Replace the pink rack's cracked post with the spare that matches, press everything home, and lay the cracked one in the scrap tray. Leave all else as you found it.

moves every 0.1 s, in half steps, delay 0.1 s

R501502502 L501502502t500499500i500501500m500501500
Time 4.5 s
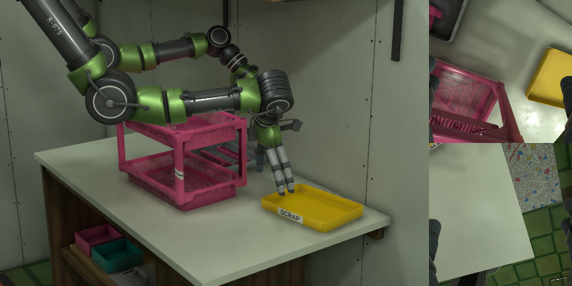C518 R534644614512599505535500406126t500425646i512574647m488574647e448587587 L527637724517599504583488445126t500575645i512426647m488426647e421587705

L495496511502502499500t500491500i500509500m500509500
L485484523504504499500t500488500i500512500m500512500
L467470545509508496500t500489500i500511500m500511500
L448454564514514496500t500489500i500511500m500511500
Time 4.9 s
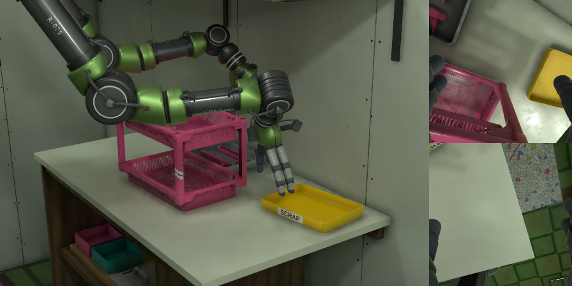C518 R534644614512599505535500406126t500425646i512574647m488574647e448587587 L525635727518598506582489443109t500564646i512437647m488437647e420588705

R499500502 L426446577516516494500t500489500i500511500m500511500
L407444578518518495500t500489500i500511500m500511500
L390454573520518495500t500489500i500511500m500511500
L380462564520518495500t500489500i500511500m500511500
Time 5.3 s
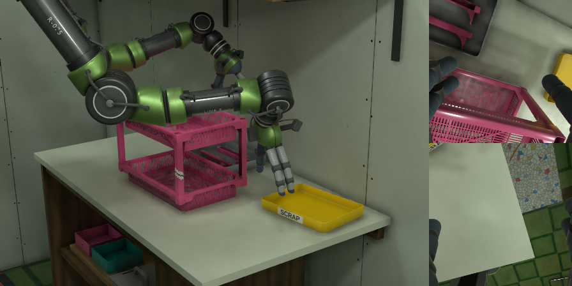C518 R534644614512599505535500406126t500425646i512574647m488574647e448587587 L512626738522597513576492435084t500551646i512450647m488450647e410592706

L372472555518518495500t500489500i500511500m500511500
L367482545516518494500t500489500i500511500m500511500
L362490538516516496500t500489500i500512500m500512500
L360498531516514496500t500488500i500512500m500512500
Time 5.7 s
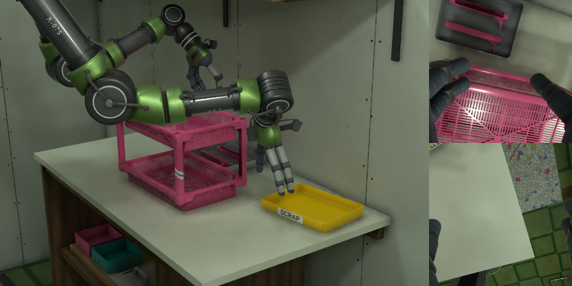C518 R534644614512599505535500406126t500425646i512574647m488574647e448587587 L491622746527594520569496427058t500538646i512463647m488463647e396597703

L359502527515512498500t500488500i500512500m500512500
L359508520513512498500t500496499i500503499m500503499
L362510517511512497500t500488497i500510498m500510498
L370512513511512497500t500497499i500503499m500503499
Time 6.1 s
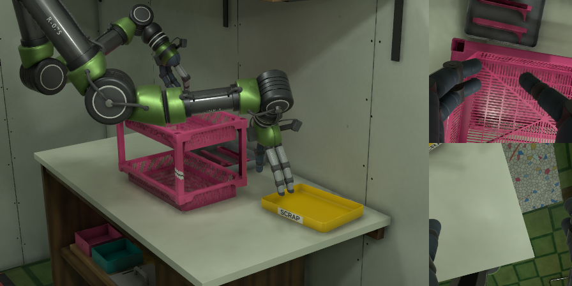C518 R534644614512599505535500406126t500425646i512574647m488574647e448587587 L466622750532591526563500422033t500525644i512475646m488475646e381600694

L391512511509510498500t500490498i500508499m500508499
L419510508506506500500t500502501i500499501m500499501
L448508506504504499500t500496500i500504500m500504500
Lt500504502i500498501m500498501
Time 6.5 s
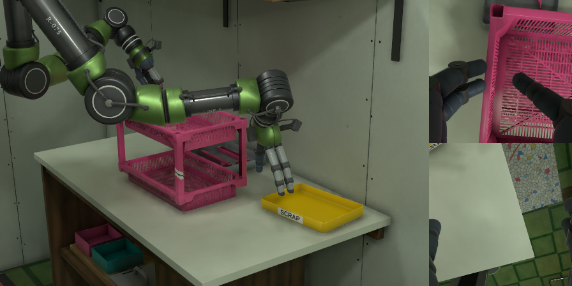C518 R534644614512599505535500406126t500425646i512574647m488574647e448587587 L453623751534590528560502420028t500523645i512477646m488477646e374600686

hold
Lt500503501
hold
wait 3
L503504505
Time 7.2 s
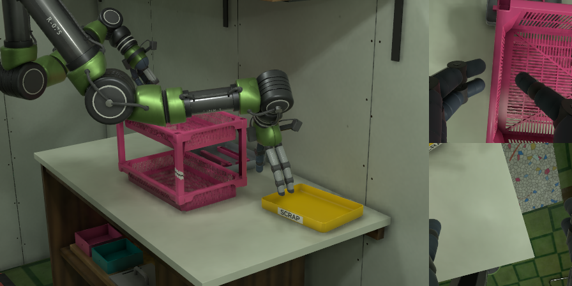C518 R534644614512599505535500406126t500425646i512574647m488574647e448587587 L452623751534590528559503420031t500525646i512476647m488476647e373600685

hold
L503504505
L503504505
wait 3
B496498500
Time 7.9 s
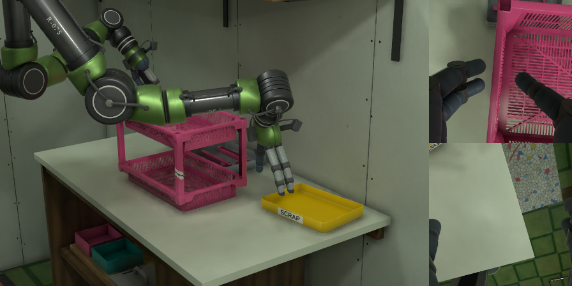C518 R534644614512599505535500406126t500425646i512574647m488574647e448587587 L452624751534590528559503420031t500525646i512476647m488476647e373600685

B484494500
B470489500
B460485500
B460485500
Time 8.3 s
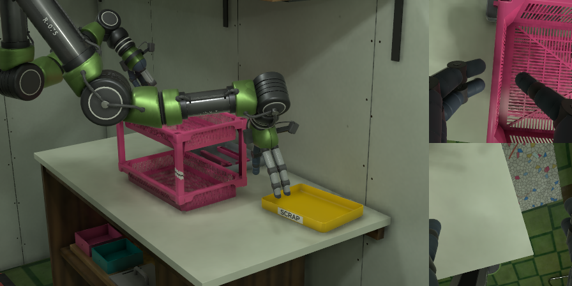C518 R526645608512599505535500406126t500425646i512574647m488574647e439587581 L444624746534590528559503420031t500525646i512476647m488476647e364600679

B468488500
B484494500
hold
hold
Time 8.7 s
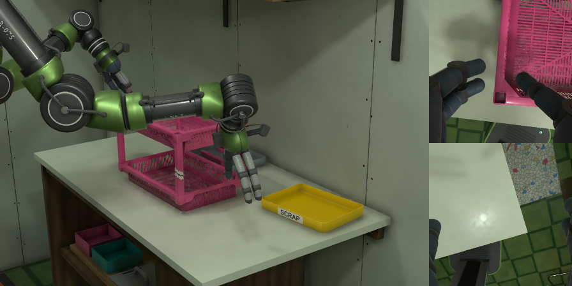C518 R515643602513599505535500406126t500425646i512574647m488574647e432587575 L433623739535589529559503420031t500525646i512476647m488476647e356600674

hold
hold
hold
hold
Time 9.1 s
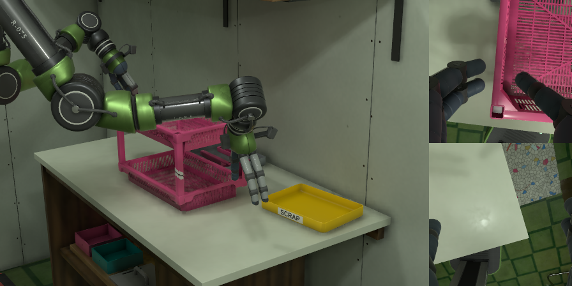C518 R518645603512599505535500406126t500425646i512574647m488574647e432587575 L436624740534590529559503420031t500525646i512476647m488476647e357600674

hold
hold
hold
hold
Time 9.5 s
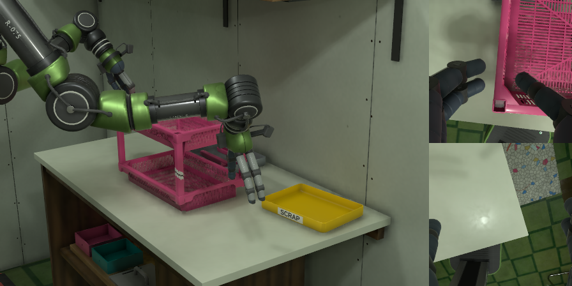C518 R518644603512599505535500406126t500425646i512574647m488574647e432587575 L435624741534590528559503420031t500525646i512476647m488476647e356600674

hold
hold
hold
hold
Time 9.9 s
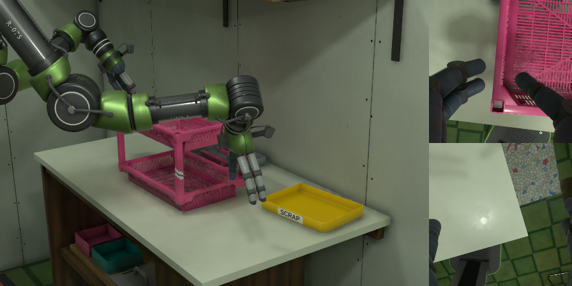C518 R518644603512599505535500406126t500425646i512574647m488574647e432587575 L435624740534590529559503420031t500525646i512476647m488476647e356600674

Re501506498 L501500502e500508500
R500500500e501516498 Le503516503
Re501528498 Le504528507
R499498502e501536498 Le507538510
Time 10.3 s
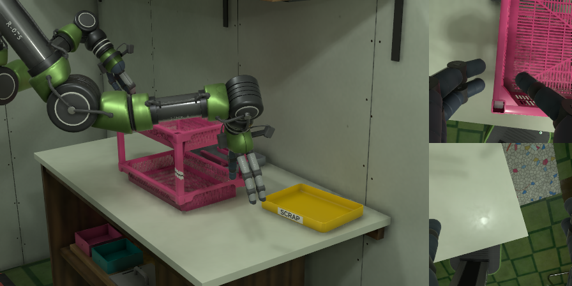C518 R518644603512599505535500406126t500425646i512574647m488574647e432589575 L435624740534590529559503420031t500525646i512476647m488476647e357602674

Re502544499 Le511546513
Re504548499 Le512550516
Re506548500 Le513552518
R501500502e506548500 Le513552518
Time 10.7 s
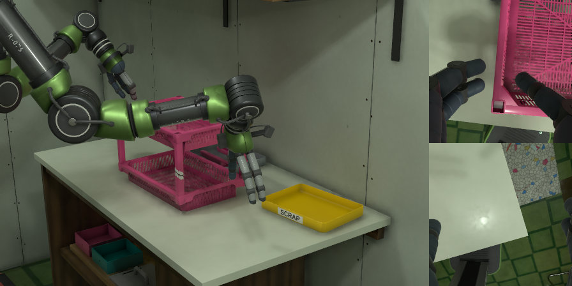C518 R518644603512599505535500406126t500425646i512574647m488574647e432596575 L435624740534590529559503420031t500525646i512476647m488476647e359609677

Re506544500 Le513548518
R501502502e506538500 Le512542516
Re506530500 Le511534513
L499504502
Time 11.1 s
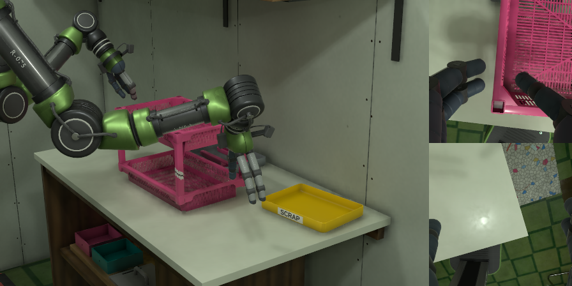C518 R518644603512599505535500406126t500425646i512574647m488574647e433603576 L435624740534590529559503420031t500525646i512476647m488476647e361616680

hold
hold
hold
R496496520t500505500i500495500m500495500 L501502502
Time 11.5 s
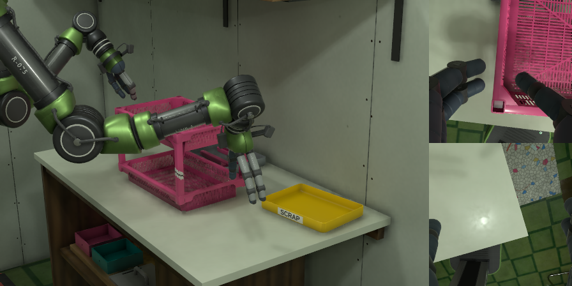C518 R518644603512599505535500406126t500425646i512574647m488574647e433604576 L435624740534590529559503420031t500525646i512476647m488476647e361617680

R492488543501498498500t500512500i500488500m500488500
R486478577499496496500
R481470603500494494500t500511499i500490499m500490499
R478462623500492494500t500511499i500489499m500489499
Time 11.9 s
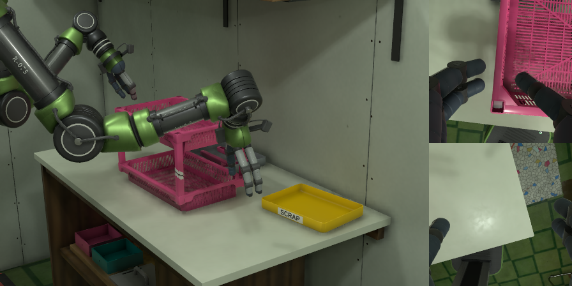C518 R516641612514599505537499407106t500438646i512561647m488561647e432604579 L436624740534590529559503420031t500525646i512476647m488476647e361617680

R475458632500492494500t500511500i500489500m500489500
R473458638500492492500t500512500i500488500m500488500
R473460640500492492500t500513500i500487500m500487500
R473460640502490492500t500512500i500488500m500488500
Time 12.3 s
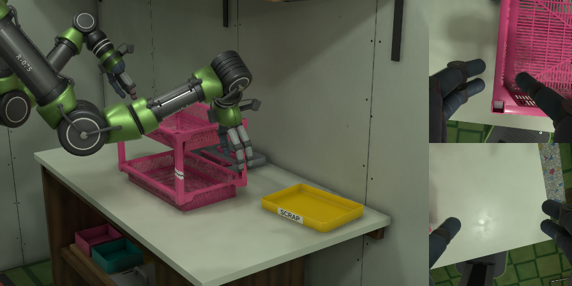C518 R512635633518598505541497409078t500452645i512547647m488547647e431603587 L435624740534590529559503420031t500525646i512476647m488476647e361617680

R475460640503490490500t500512500i500488500m500488500
R472462642503490490500t500512500i500488500m500488500
R472464642503488490500t500512500i500488500m500488500
R470466641505488489500t500512500i500488500m500488500
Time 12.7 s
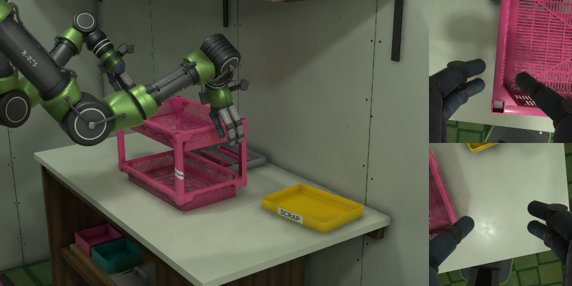C518 R508628655522597507545496411049t500466646i512533647m488533647e432600597 L435624740534590529559503420031t500525646i512476647m488476647e361617680

R468470641505486489500t500503500i500498500m500498500
R468474636508484488500t500511497i500492498m500492498
R468480626510482486500t500502500i500499500m500499500
R472488604510484488500t500509498i500492499m500492499
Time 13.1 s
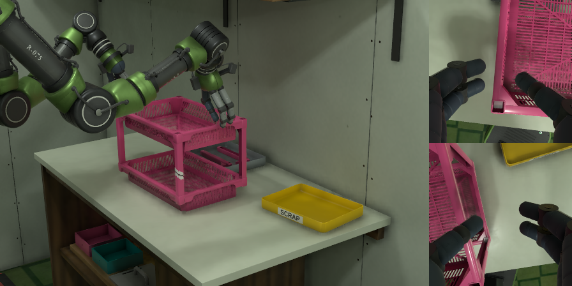C518 R503624676528595512552496415032t500476644i512525646m488525646e432597606 L435624740534590529559503420031t500525646i512476647m488476647e361617680

R478494577509486490500t500499501i500499501m500499501
R487498546t500504500i500497500m500497500
R493500523t500497502i500501501m500501501
Rt500497501
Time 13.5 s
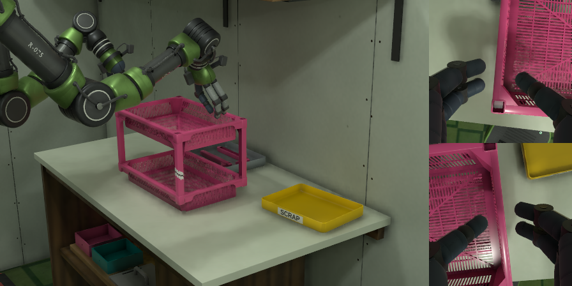C518 R500623686531593518557497418029t500477645i512523646m488523646e431596609 L435624740534590528559503420031t500525646i512476647m488476647e361617680

hold
hold
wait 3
R501502504
hold
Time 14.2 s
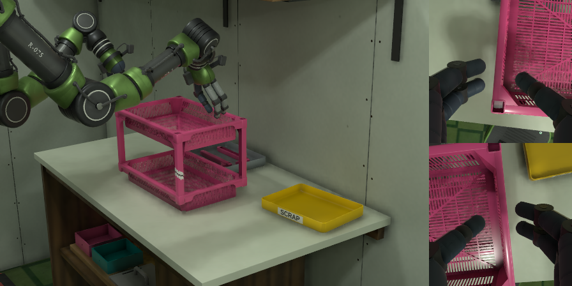C518 R500623687531593518557497418032t500475646i512524647m488524647e430596609 L435624740534590528559503420031t500525646i512476647m488476647e361617680

hold
R501502502
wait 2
R507520504 L505518505
R513536506 L508536509
R519554507 L515554513
R520562510 L518560516
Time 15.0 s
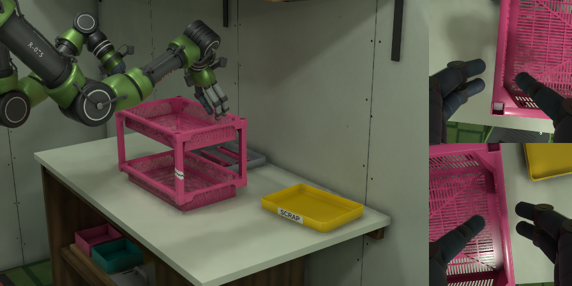C518 R501626687531593518557497418032t500475646i512524647m488524647e431596609 L436627741534590528559503420031t500525646i512476647m488476647e361617679

R519564514 L522560517
R516560517 L523556515
R513552518 L522548510
R508542517 L519540505
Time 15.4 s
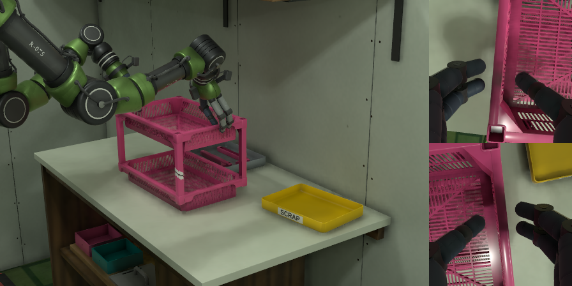C518 R504636689531593518557497418032t500475646i512524647m488524647e432594610 L439636743534590528559503420031t500525646i512476647m488476647e360617679

R504526514 L513526504
hold
R501506504
hold
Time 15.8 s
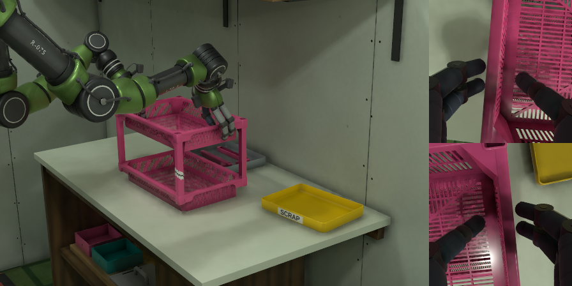C518 R505640690531593518557497418032t500475646i512524647m488524647e432594611 L442640743534590529559503420031t500525646i512476647m488476647e360617679

hold
Rt500506500i500494500m500494500 Lt500494500i500505500m500505500
hold
Lt500494500i500505500m500505500
Rt500506500i500494500m500494500 Lt500494500i500505500m500505500
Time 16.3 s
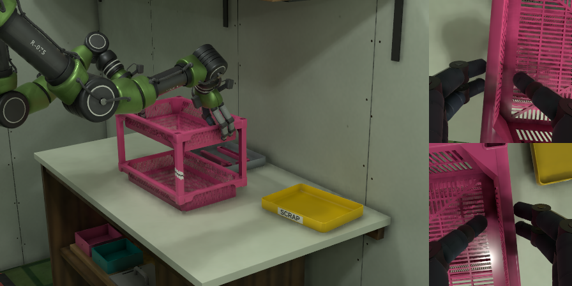C518 R505640690531593518557497418022t500480646i512519647m488519647e432594611 L442640743534590528559503420022t500519646i512480647m488480647e360617679

Rt500505500i500494500m500494500 Lt500494500i500505500m500505500
Rt500506500i500494500m500494500 Lt500494500i500505500m500505500
Rt500506500i500494500m500494500 Lt500494500i500505500m500505500
Rt500506500i500494500m500494500 Lt500494500i500505500m500505500
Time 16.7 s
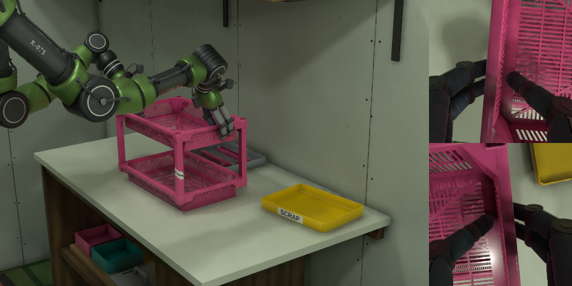C518 R505640690531593518557497418011t500485646i512513647m488513647e432594611 L442640743534590528559503420011t500513646i512485647m488485647e360617679

Rt500506500i500494500m500494500 Lt500494500i500505500m500505500
Rt500506500i500494500m500494500 Lt500494500i500505500m500505500
Rt500502499i500498499m500498499 Lt500498500i500505500m500505500
Rt500507496i500495497m500495497 Lt500500499i500501500m500505500
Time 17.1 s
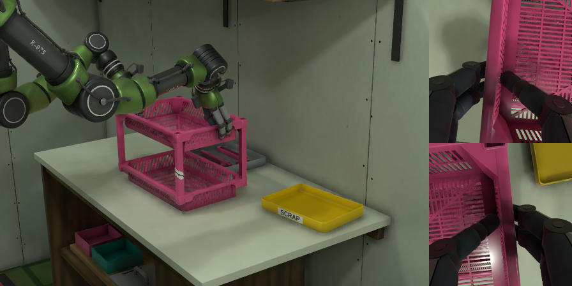C518 R505640690531593518557497418000t500491646i512508648m488507647e432594611 L442640743534590528559503420000t500508646i512490647m488491647e360617679

Rt500513493i500490495m500491495 Lt500495498i500503499m500502499
Rt500515492i500488494m500488494 Lt500488495i500507497m500506497
Rm500489495 Lt500482492i500512495m500510495
Ri500488494m500489495 Lt500482491i500513494m500511494
R501498502i500488495 L499498502m500512494
R501490502 L499492502i500514494
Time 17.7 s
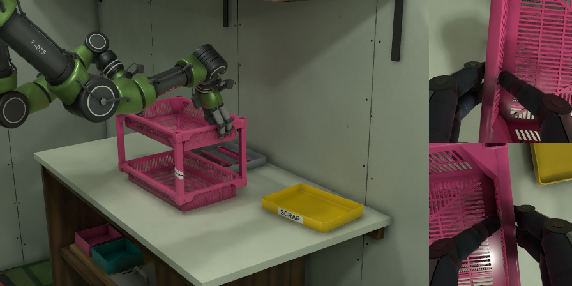C518 R505640690531593518557497418000t500493645i512507646m488506646e432594611 L442640743534590528559503420000t500506645i512491647m488492646e360617679

R501484502 L501486502
R501480502 L501482502
R502480501 L501478502
R500478500 L499476502
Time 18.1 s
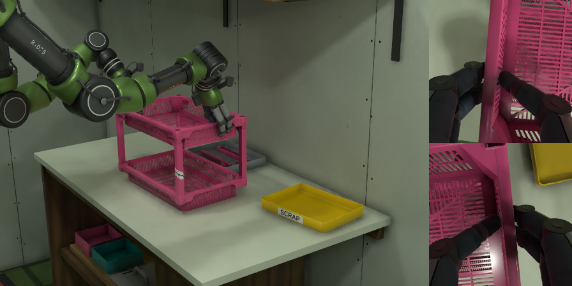C518 R505637690531593518557497418000t500493645i512507646m488506646e433593611 L442638743534590528559503420000t500506645i512491647m488492646e361617680

R499480502 L499480502
L499488502
R501494502
hold
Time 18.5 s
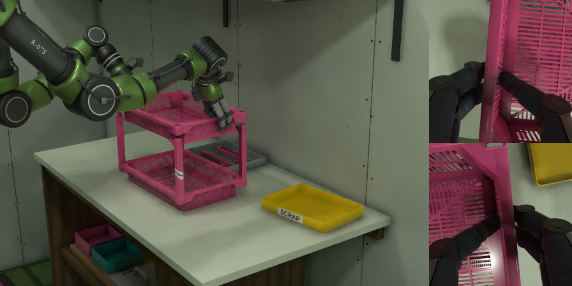C518 R505634690531593518557497418000t500493645i512507646m488506646e433593611 L442634743534590528559503420000t500506645i512491647m488492646e362617681

hold
hold
R499482502 L499480504
R501460498 L500458500
R510444478502500499500 L510442480
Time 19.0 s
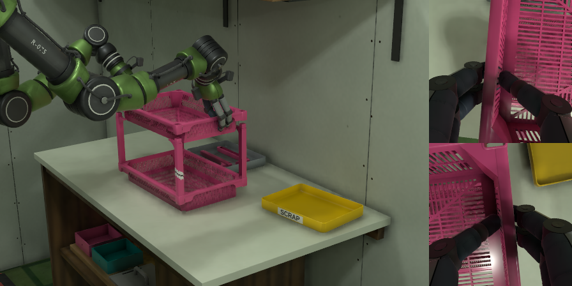C518 R505633690531593518557497418000t500492645i512507646m488506646e433593611 L442633743534590528559503420000t500506645i512491647m488492646e362617681

R522444452 L523444457502500501500
R534460422 L537458429502502501500
R542478404500502500500 L546476411
R547492393 L551492400500504500500
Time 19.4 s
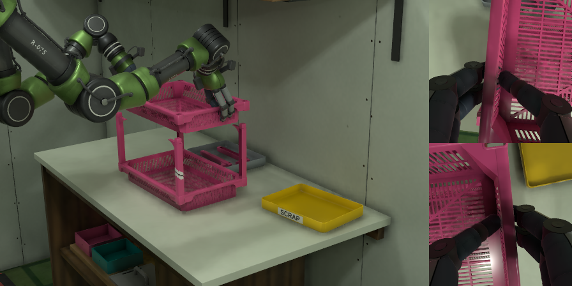C518 R508625683532593519557497418000t500492645i512507646m488506646e434594607 L445625736534589529559504420000t500506645i512491647m488492646e363617681

R548498389500504500500 L552500396
R548502389 L553502394
R548502389498504499500 L551502394498504499500
R548500389 L551502394
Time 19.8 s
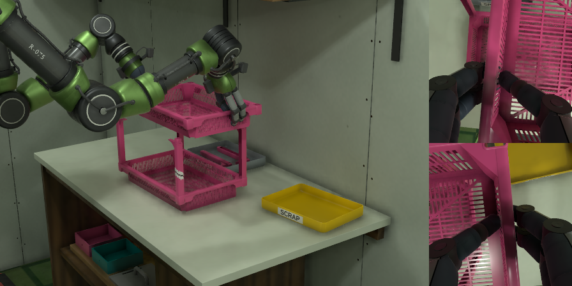C518 R516624665532593519556498417000t500492645i512507646m488506646e436597599 L454624719534589529558504419000t500506645i512491647m488492646e361617679

R548500389498504499500 L553502394
R548500389 L553502394501504498500
R549500387 L553500394
R549500387500504500500 L553500394500504500500
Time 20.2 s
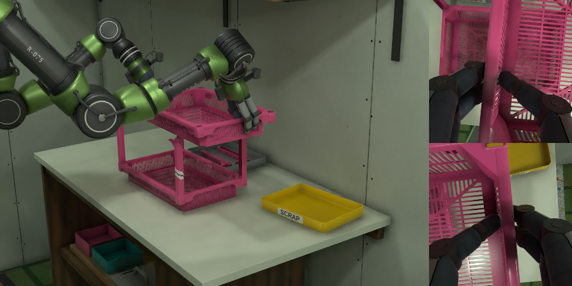C518 R524624645532593518554497416000t500492645i512507646m488506646e439597591 L463624700535589529557504418000t500506646i512491647m488492646e362617679

R549500387 L553502394498504499500
R548500389 L553502394498504499500
R548500389498504499500 L553502394498504499500
R548500389 L551502394t500484492i500514493
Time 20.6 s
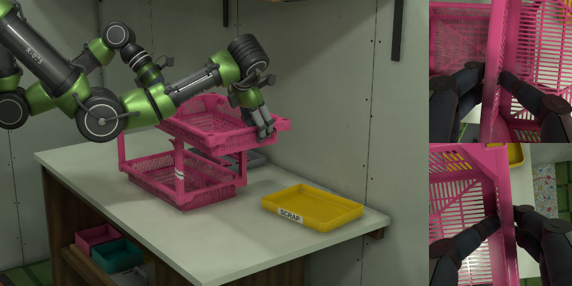C518 R531624629532593518553498415000t500492645i512507646m488506646e443596584 L471624686536589528555504417000t500506646i512491647m488492646e368617679

R548500389498504499500 L551502394500504500500
R546504388 L551506394500504500500
R542512389500504500500 L548512397
R531532397 L536534402498504499500
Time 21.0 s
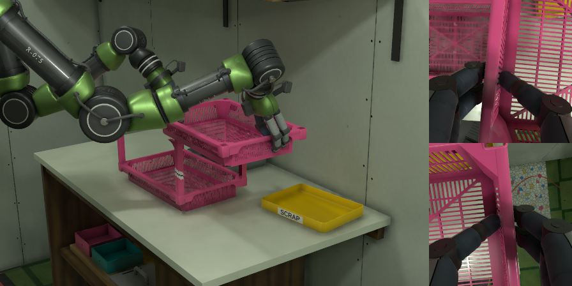C518 R539625609533593517551497414000t500492645i512507646m488506646e447594577 L480624666536589527554504416000t500506646i512491647m488492646e376616676

R516554407 L520558414
R495580430498502499500 L500582435500504500500
R478596452 L483600458
R466608474498502499500i500488494m500490496 L469610477
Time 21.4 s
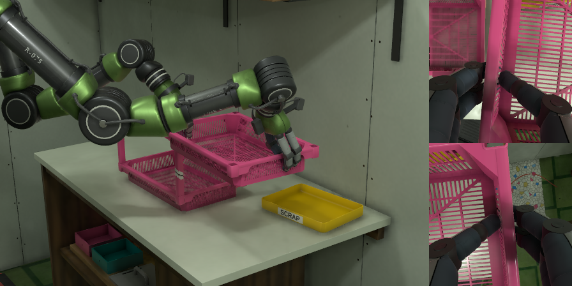C518 R541636596533593517550498414000t500492645i512507646m488506646e445595571 L482635654536589527553504415000t500506646i512491647m488492646e375616675

R461610485 L462616487
R459614490500502500500 L460618493498502499500
R459614490500502500500 L460618495
R459614490 L460618495
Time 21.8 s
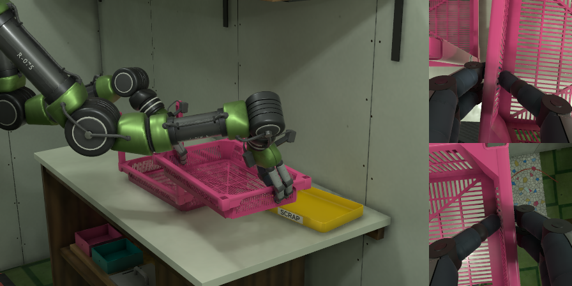C518 R535651594533593516550497413000t500492645i512507646m488506646e439600570 L477650652536589526552504415000t500506646i512491647m488492646e365617677

R459614490 L460616495500502500500
R459612490498502499500 L460616495
R461608491 L462610495500502500500
R467594493 L468596497
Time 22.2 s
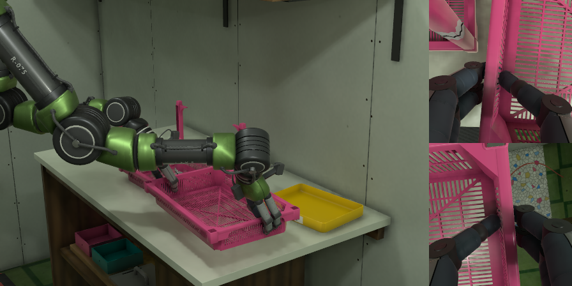C518 R529669592533593516549497413000t500492645i512507646m488506646e433604570 L471669651537589526552504414000t500506646i512491647m488492646e359617678

R474576495 L476578497500502500500
R484556498 L484558499
R492540500 L491542502
R498524501500500500500 L497526503
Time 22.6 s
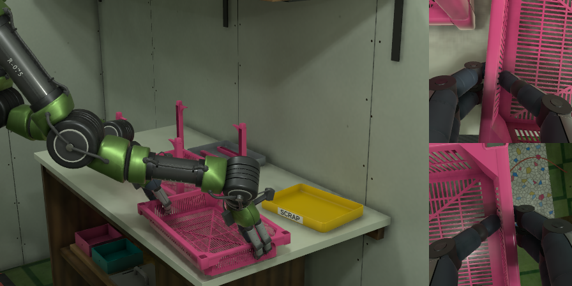C518 R525682591533593515548497413000t500492645i512507646m488506646e432604570 L468681650537589526551504414000t500506646i512491647m488492646e357617679

hold
hold
hold
hold
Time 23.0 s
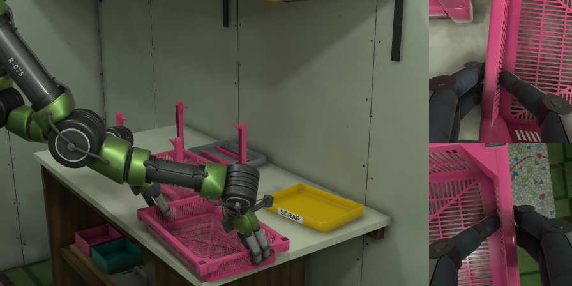C518 R525684591533593515548497413000t500492645i512507646m488506646e433604570 L468683651537589526551504414000t500506646i512491647m488492646e358617679

Rt500510496i500490496m500492497 Lt500488494i500511495m500509496
Rt500503499i500497499m500497499 Lt500496499i500504499m500503499
Rt500499500i500501500m500501500 Lt500501500i500499500m500499500
Rt500498500i500502500m500502500 Lt500502500i500498500m500498500
Rt500497500i500503500m500504500 Lt500503499i500497499m500497499
Rt500496500i500504500m500504500 Lt500504499i500496499m500496499
Rt500487500i500512500m500513500 Lt500514499i500489500m500488500
Rt500487500i500514500m500514500 Lt500516500i500487500m500486501
